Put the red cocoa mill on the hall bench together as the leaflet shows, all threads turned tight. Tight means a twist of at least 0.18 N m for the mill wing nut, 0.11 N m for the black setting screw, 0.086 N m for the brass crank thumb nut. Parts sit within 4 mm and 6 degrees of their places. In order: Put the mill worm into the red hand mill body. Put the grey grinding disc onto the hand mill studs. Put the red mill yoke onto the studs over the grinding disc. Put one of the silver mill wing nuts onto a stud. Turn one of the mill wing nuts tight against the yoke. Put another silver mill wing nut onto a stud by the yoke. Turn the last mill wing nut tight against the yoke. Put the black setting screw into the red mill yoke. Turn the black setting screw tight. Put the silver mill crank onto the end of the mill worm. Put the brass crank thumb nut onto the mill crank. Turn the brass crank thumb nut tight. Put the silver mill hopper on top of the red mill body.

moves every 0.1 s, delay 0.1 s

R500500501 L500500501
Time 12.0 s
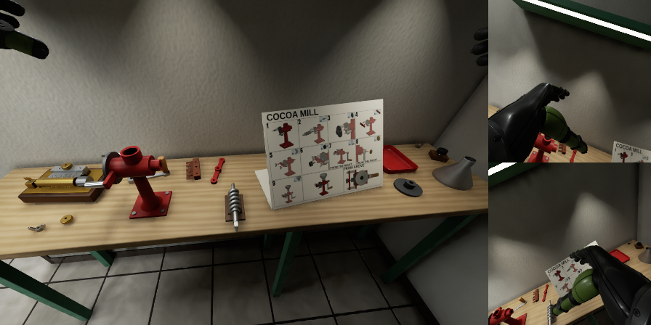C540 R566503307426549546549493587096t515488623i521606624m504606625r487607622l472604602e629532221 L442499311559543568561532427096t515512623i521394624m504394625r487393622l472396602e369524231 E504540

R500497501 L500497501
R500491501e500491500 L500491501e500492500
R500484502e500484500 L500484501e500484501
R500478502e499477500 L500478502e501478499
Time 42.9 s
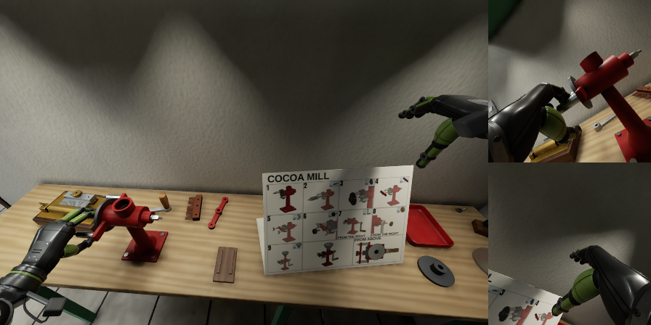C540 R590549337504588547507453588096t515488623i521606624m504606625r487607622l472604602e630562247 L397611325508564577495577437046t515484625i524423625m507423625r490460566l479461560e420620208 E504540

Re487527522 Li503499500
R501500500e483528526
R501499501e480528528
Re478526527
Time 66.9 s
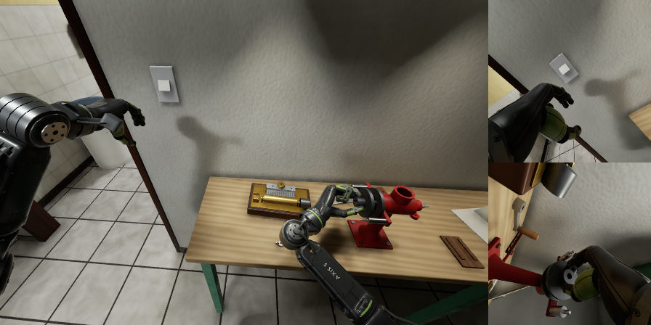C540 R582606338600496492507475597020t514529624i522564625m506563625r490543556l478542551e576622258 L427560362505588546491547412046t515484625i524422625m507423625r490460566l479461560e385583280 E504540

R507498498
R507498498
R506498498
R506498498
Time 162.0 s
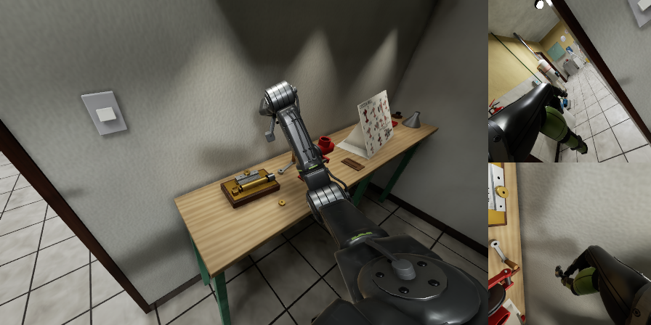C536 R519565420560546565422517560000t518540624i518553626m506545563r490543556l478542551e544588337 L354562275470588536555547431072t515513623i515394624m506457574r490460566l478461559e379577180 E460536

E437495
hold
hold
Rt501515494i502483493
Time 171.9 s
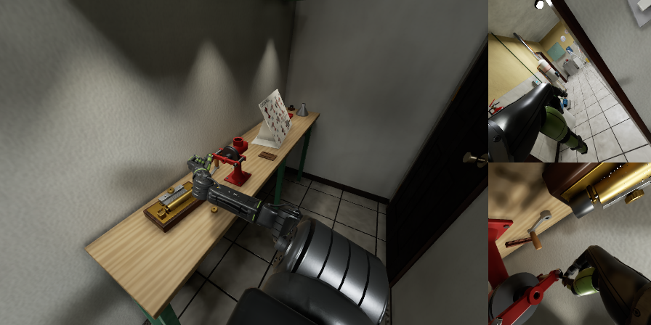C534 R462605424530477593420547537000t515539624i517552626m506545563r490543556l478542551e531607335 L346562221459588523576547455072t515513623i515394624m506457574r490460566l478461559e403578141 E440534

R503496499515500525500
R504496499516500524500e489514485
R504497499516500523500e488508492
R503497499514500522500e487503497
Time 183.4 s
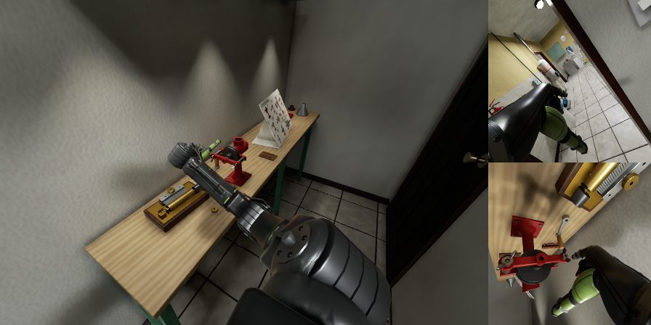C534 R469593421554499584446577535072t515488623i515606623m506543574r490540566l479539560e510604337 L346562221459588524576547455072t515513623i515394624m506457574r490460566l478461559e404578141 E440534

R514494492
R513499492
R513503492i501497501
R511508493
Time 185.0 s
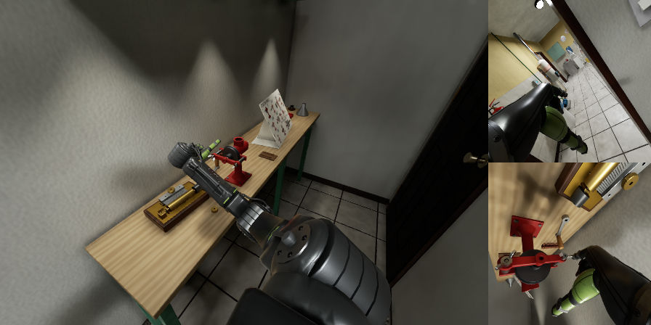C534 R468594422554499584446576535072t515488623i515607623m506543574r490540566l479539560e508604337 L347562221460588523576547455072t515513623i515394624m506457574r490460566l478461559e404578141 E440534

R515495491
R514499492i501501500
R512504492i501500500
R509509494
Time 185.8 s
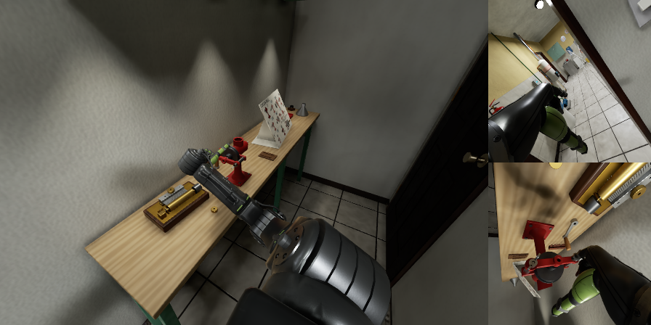C534 R476598417554499584446576536071t515488623i515603624m506543574r490540566l479539560e517609334 L346562221459588524576547455072t515513623i515394624m506457574r490460566l478461559e403578141 E440534

R492515505i501504499
R484509510i501506498
R477499514
R482484511i499502499
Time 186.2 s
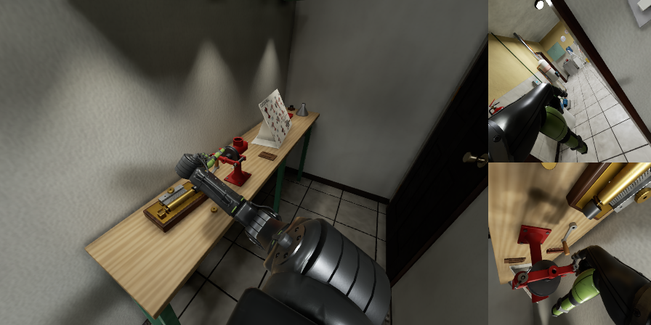C534 R470603421554499584447577535072t515488623i516606624m506543574r490540566l479539560e514609334 L346562221459588523576547455072t515513623i515394624m506457574r490460566l478461559e403578141 E440534

R492473504i499501500
R504475497i499500500
R512482492
R515489491
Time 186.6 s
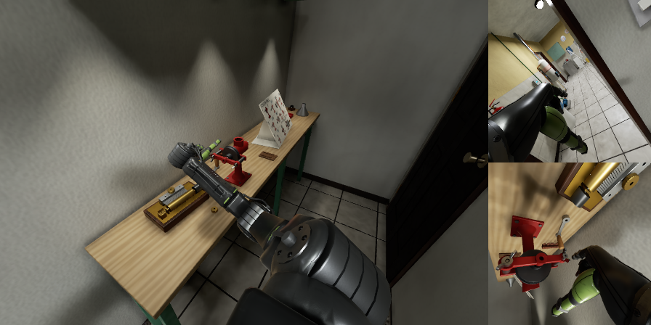C534 R468594422554499584446577535072t515488623i515606623m506543574r490540566l479539560e508604337 L346562221460588524576547455072t515513623i515394624m506457574r490460566l478461559e404577141 E440534

R514494492
R514499493
R514503493i501498501
R511508493
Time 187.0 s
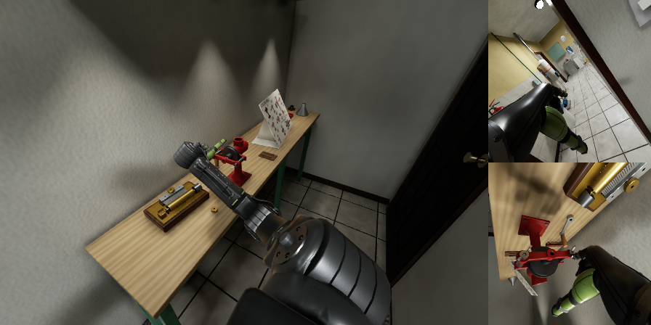C534 R474592419554499584446576535072t515488623i514607623m506543574r490540566l479539560e514606336 L346562221460588523576547455072t515513623i515394624m506457574r490460566l478461559e404578141 E440534

R508511495i502498501
R504509498i503499501
hold
Ri503502500
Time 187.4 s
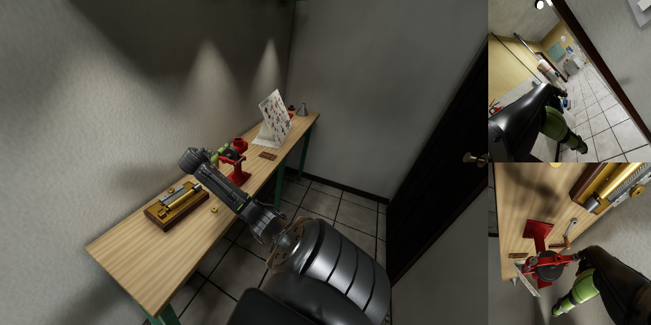C534 R476596417554499584446576536070t515488623i515603625m506543574r490540566l479539560e517608335 L346562221459588523576547455072t515513623i515394624m506457574r490460566l478461559e403578141 E440534

Ri502503499
hold
Ri501504499
R501500500i501504499
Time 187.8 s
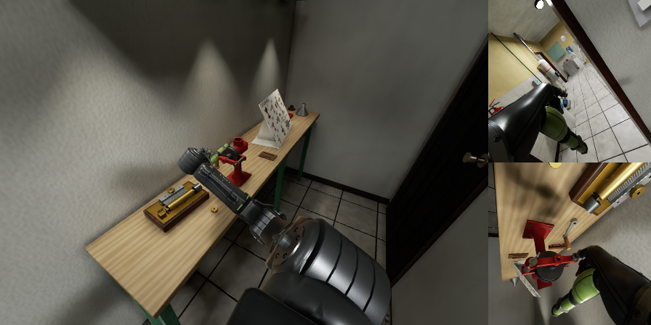C534 R476596417554499584446576536070t515488623i516603624m506543574r490540566l479539560e517608335 L346562221460588524576547455072t515513623i515394624m506457574r490460566l478461559e403578141 E440534

R500505500i501504499
R499511501e497505495
R497515502i501504499
R493515505i500505498
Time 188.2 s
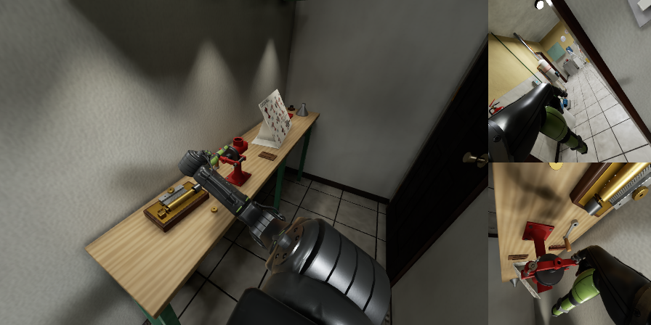C534 R475600418554499584446577536071t515488623i517604624m506543574r490540566l479539560e516610333 L346562221459588524576547455072t515513623i515394624m506457574r490460566l478461559e403578141 E440534

R484509510
R478498514500500500500
R482484510i499501500
R492473504i499500500
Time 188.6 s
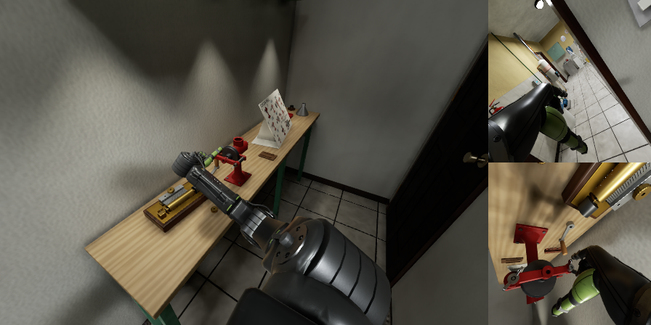C534 R468602422554499584447577535072t515488623i516606624m506543574r490540566l479539560e511608334 L346562221459588523576547455072t515513623i515394624m506457574r490460566l478461559e403578141 E440534

R504475497
R512482493
R515490492
R514494492
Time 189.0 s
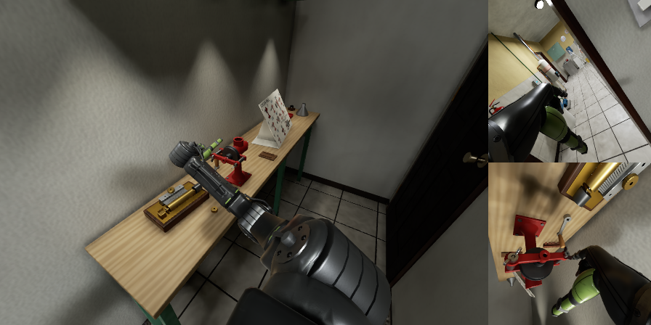C534 R470593421554499584446577535072t515488623i515607623m506543574r490540566l479539560e509605337 L346562221459588524576547455072t515513623i515394624m506457574r490460566l478461559e403577141 E440534

R514498492
R513503492i501498501
R511508493i501497501
R508512496i502498501
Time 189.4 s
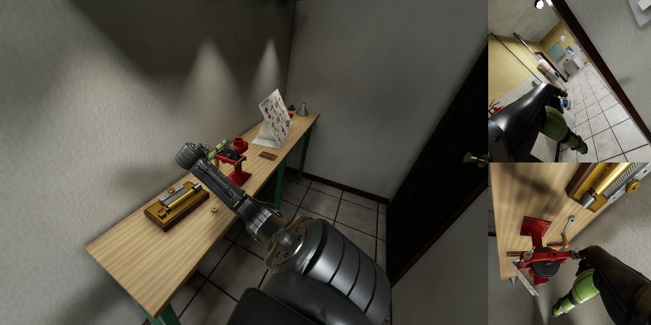C534 R475593418554499584446576535072t515488623i514606623m506543574r490540566l479539560e514607336 L346562221460588523576547455072t515513623i515394624m506457574r490460566l478461559e404578141 E440534

R504515499
R500516501i503501500
R495516502
R492515504i502504499
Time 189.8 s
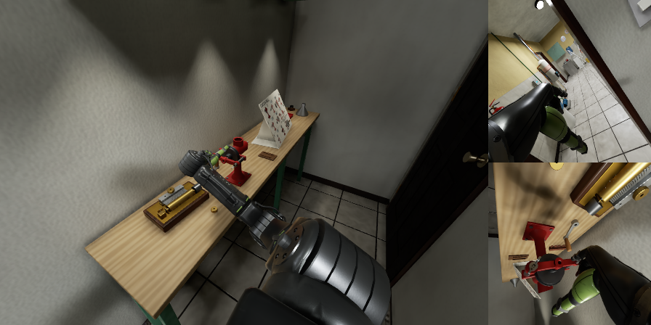C534 R475600418554499584446577536069t515488623i516600625m506543574r490540566l479539560e516610333 L346562221459588524576547455072t515513623i515394624m506457574r490460566l478461559e403578141 E440534

R484509510i501506498
R477498514i500505498
R482484511i499501500
R492473505
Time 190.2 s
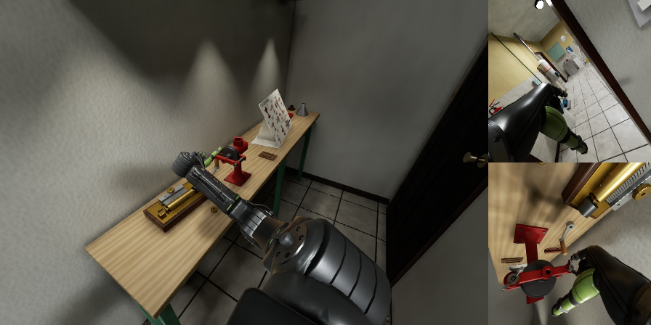C534 R468602422554499584447577535071t515488623i517604625m506543574r490540566l479539560e511608334 L346562221459588523576547455072t515513623i515394624m506457574r490460566l478461559e403578141 E440534

R504475497i499502499
R512482492i499500500
R515489491
R514494492
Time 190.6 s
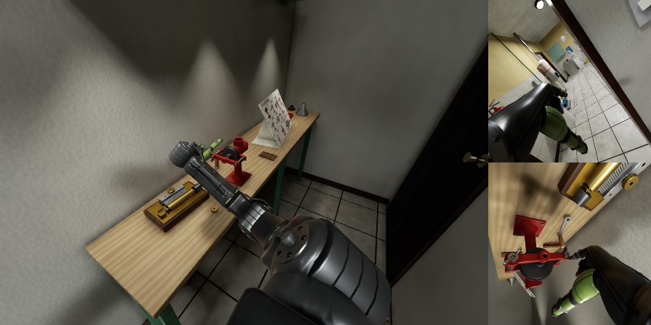C534 R470593421554499584446577535072t515488623i515607623m506543574r490540566l479539560e509605337 L346562221459588524576547455072t515513623i515394624m506457574r490460566l478461559e403578141 E440534

R514499492
R514503492i501497501
R511508494
R508512496i502498501
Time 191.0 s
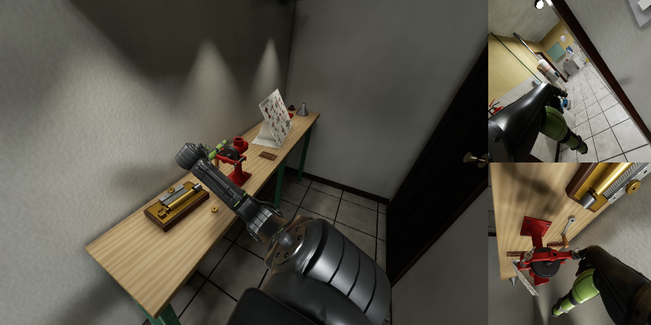C534 R475594418554499584446576535072t515488623i513605623m506543574r490540566l479539560e516607335 L346562221460588524576547455072t515513623i515394624m506457574r490460566l478461559e404578141 E440534

R504514498
R499516501
R495516503i502502500
R492515505i502504499
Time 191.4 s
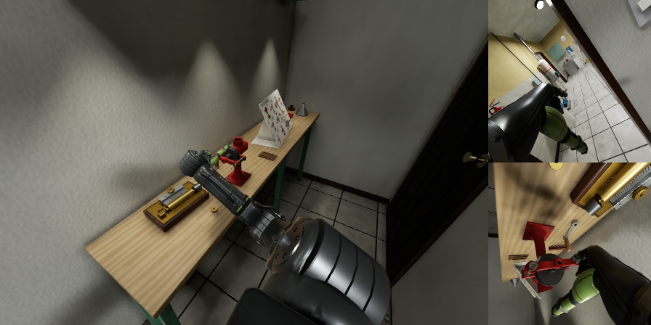C534 R475599418554499584446577536069t515488623i515601625m506543574r490540566l479539560e517609334 L346562221459588524576547455072t515513623i515394624m506457574r490460566l478461559e403578141 E440534

R484509510
R477499514i500506498
R482484511
R492473504i499501500
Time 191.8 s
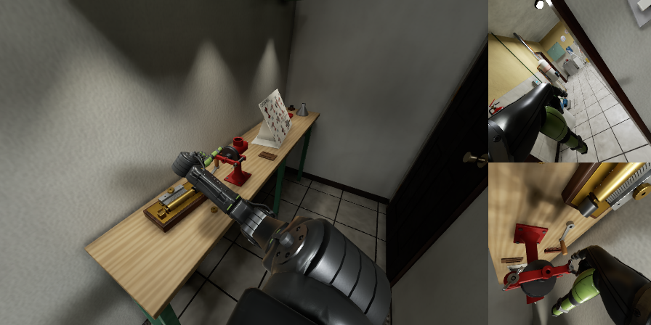C534 R468602422554499584447577535072t515488623i517606624m506543574r490540566l479539560e511607334 L346562221459588523576547455072t515513623i515394624m506457574r490460566l478461559e403578141 E440534

R504475497i499499500e496495503
R512482492
R515490492i499499500
R513494493
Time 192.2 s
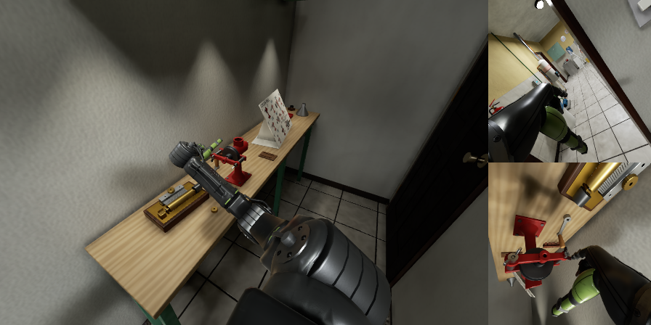C534 R470593421554499584446577535072t515488623i515607623m506543574r490540566l479539560e510605336 L346562221459588524576547455072t515513623i515394624m506457574r490460566l478461559e403578141 E440534

R512498494
R511501494
R511503494i502496502
R510505494i504495502
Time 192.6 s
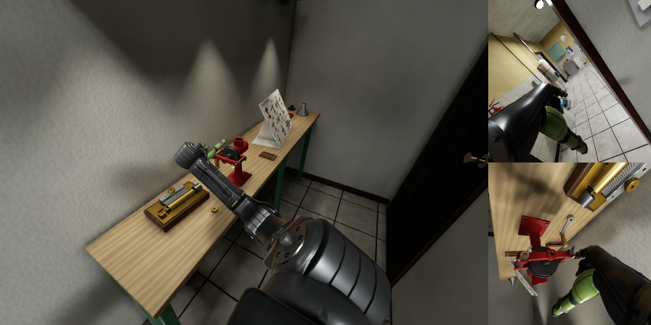C534 R474593418554499584446576535073t515488623i512609622m506543574r490540566l479539560e513607335 L346562221460588523576547455072t515513623i515394624m506457574r490460566l478461559e404578140 E440534

R507504496i506494503
R505503498i507493504
Ri508493504
Ri509492504
R505503498i510491504
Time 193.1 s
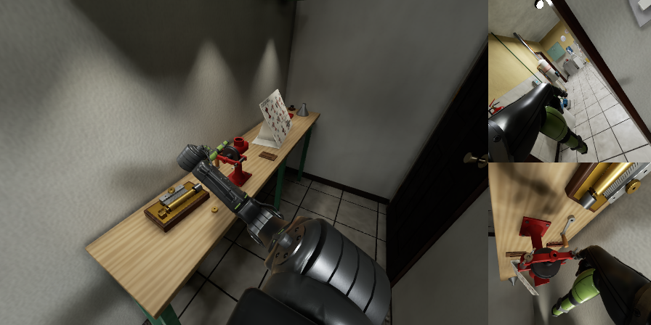C534 R475594418554499584445575536073t515488623i510609622m506543574r490540566l479539560e516608335 L347562221460588523576547455072t515513623i515394624m506457574r490460566l478461559e404577140 E440534

R508506498498501497500i511491504
R510509497497501496500
R510510497i512492503
R509511498i513492504
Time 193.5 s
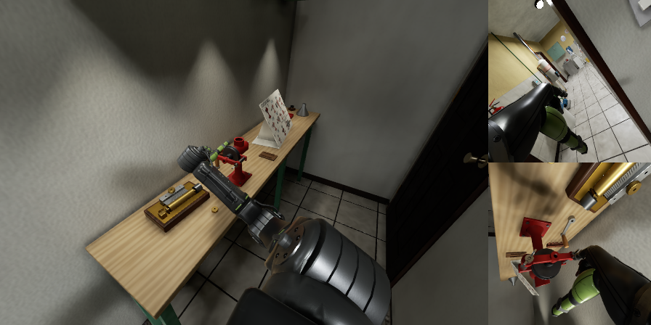C534 R476594417554498584445575536072t515488623i510606623m506543574r490540566l479539560e517608334 L347562221460588524576547455072t515513623i515394624m506457574r490460566l478461559e404577140 E440534

R509511498i514491504
Ri515490504
Ri516489504
Ri516489504
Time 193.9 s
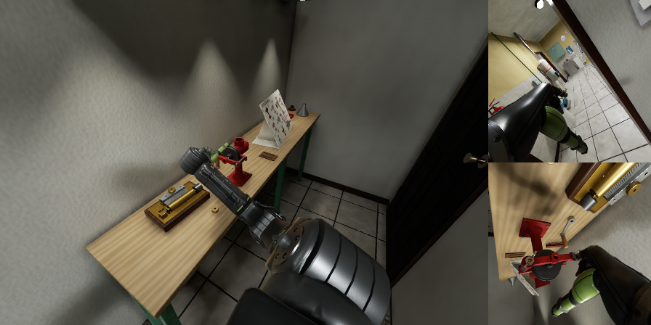C534 R476595417553498585444574537071t515488623i510604623m506543574r490540566l479539560e518609334 L347563221460588524576547455072t515513623i515394624m506457574r490460566l478461559e405577141 E440534

R509509499i517488504
Ri518487504
R510509499495502494500
R512508499493502492500i519487504
R513507499493503491500i520487504
R510503500494503492500
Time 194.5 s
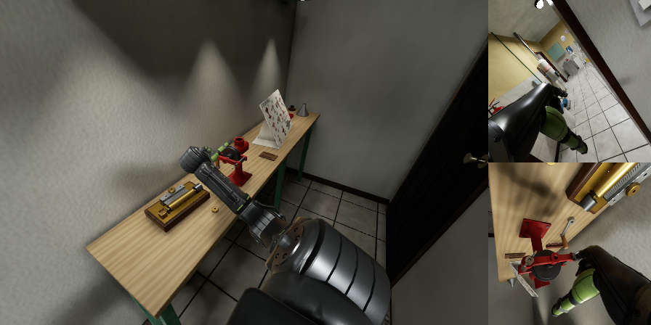C534 R476595418553499585445576535071t515488623i510604623m506543574r490540566l479539560e518608334 L347563221460588524576547455072t515513623i515394624m506457574r490460566l478461559e405577141 E440534

R507500500
R503500495
R500501489
R494504483i508497501
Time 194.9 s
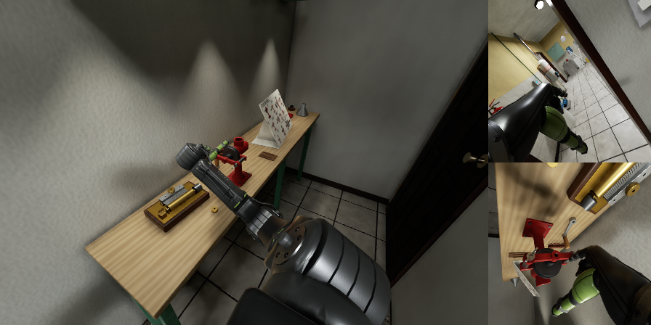C534 R475594416555500584448578534065t515488623i526593627m506543574r490540566l479539560e515607335 L347562221459588524576547455072t515513623i515394624m506457574r490460566l478461559e404577140 E440534

R489499484i493511498
R491499490i490514497
Ri491511497
Ri493505498
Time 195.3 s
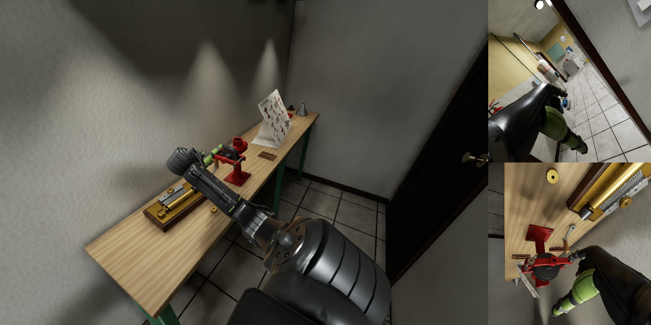C534 R471594411555500584450580533070t515488623i521603625m506543574r490540566l479539560e512608334 L346562221460588523576547455072t515513623i515394624m506457574r490460566l478461559e404578141 E440534

Ri495502499
hold
R501499499
R490496488501500502500
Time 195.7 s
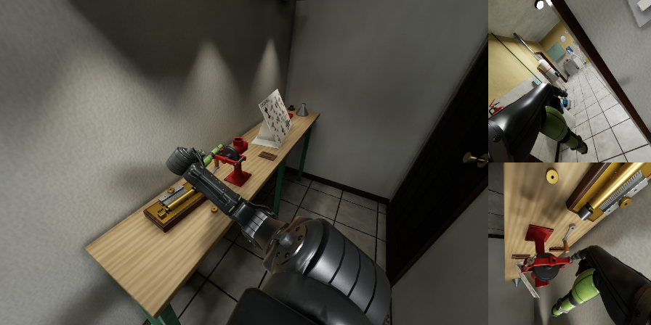C534 R472594411555500584450580533072t515488623i515606624m506543574r490540566l479539560e511608334 L346562221459588524576547455072t515513623i515394624m506457574r490460566l478461559e403578141 E440534

R477492474504499504500
R479492475504499504500
R491496488
hold
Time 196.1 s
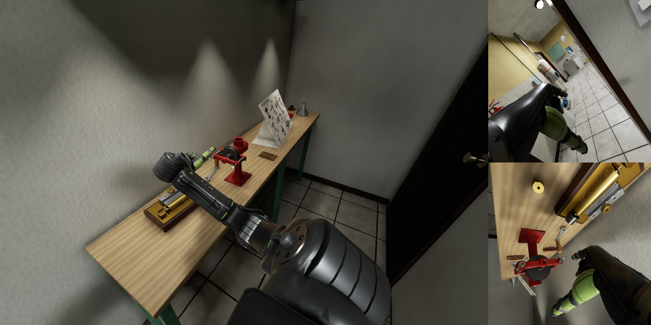C534 R464592403554499584446577536072t515488623i515606624m506543574r490540566l479539560e507609332 L346562221460588523576547455072t515513623i515394624m506457574r490460566l478461559e404578141 E440534

hold
hold
hold
R501499500
hold
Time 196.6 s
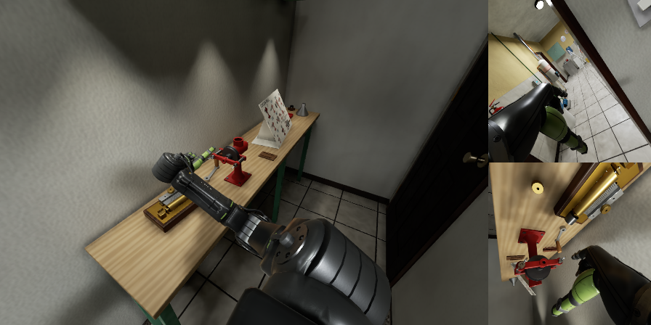C534 R464592403554499584447577536072t515488623i515606624m506543574r490540566l479539560e507610331 L346562221459588523576547455072t515513623i515394624m506457574r490460566l478461559e403578141 E440534

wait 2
Ri501500500m500500502
R501499500i503500500m499502516
Ri506500500m498515537
Ri507501500m499547547
Rm501559534
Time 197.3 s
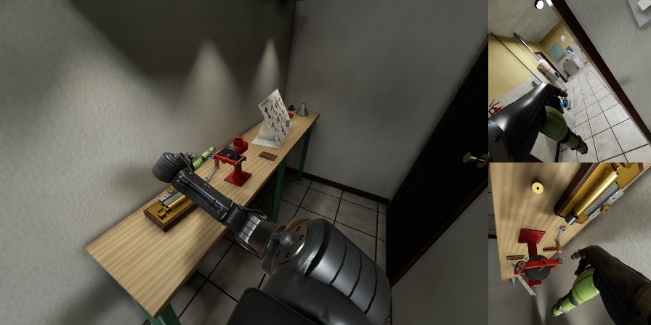C534 R464592403554499584447577536072t515488623i518605624m505545591r490540566l479539560e507609332 L346562221459588523576547455072t515513623i515394624m506457574r490460566l478461559e403578141 E440534

Rm502544514
Rm501524501
hold
R501499500t500502501i500497501m500497500
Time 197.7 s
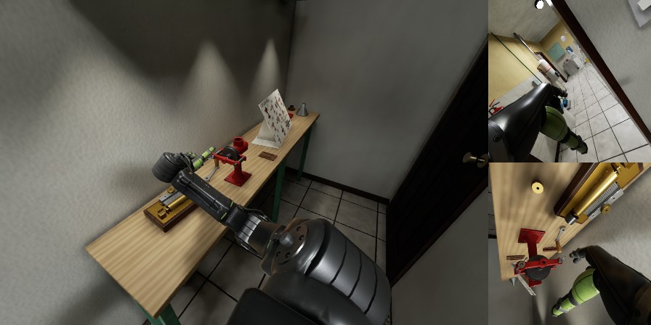C534 R464592403554499584447577536096t515488623i523606624m506602625r490540566l479539560e507609332 L346562221459588523576547455072t515513623i515394624m506457574r490460566l478461559e403578141 E440534

R500495502500501505500t500511501i500483501m500488500
R498488506499503511500t500511501i500484501
R497480509498506517500t500513501i500487500m500488500
R496476512498508521500i500488500m500488500
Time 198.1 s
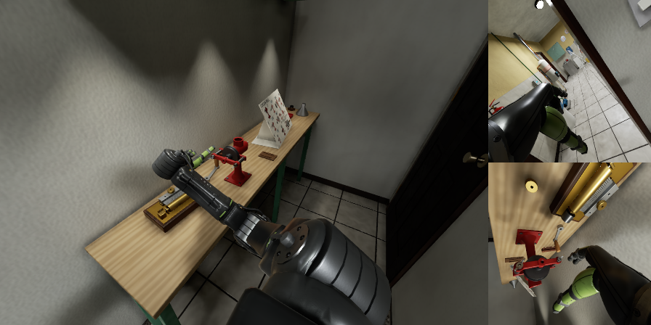C534 R463589405557506582440571537081t515497624i523591625m506594625r490540566l479539560e503607332 L346562221459588523576547455072t515513623i515394624m506457574r490460566l478461559e403578141 E440534

R495474513498508523500i500488500m500488500
R495473513498508524500t500503498i500495500m500490500
R496472513498508524500t500507499i500496500m500495500
R496472513499508524500t500510500m500497500
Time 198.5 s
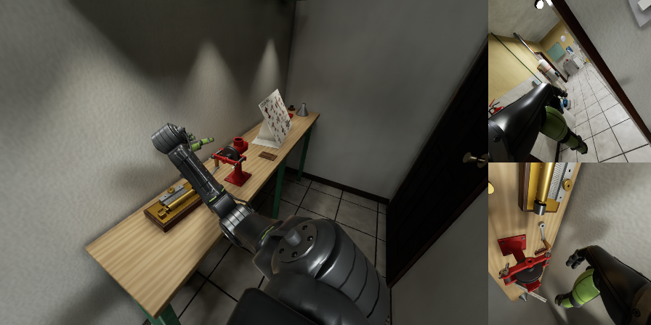C534 R461580410561526575425551543062t515504625i523580625m506581625r490540566l479539560e495602334 L346562221459588523576547455072t515513623i515394624m506457574r490460566l478461559e404578141 E440534

R496473513499508524500t500501500i500498500
R497474513498508524500t500505500i500496500m500496499r500500499l500501499
R497473513498509524500t500504500i500499500m500499500r500500501
R497473512498508523500
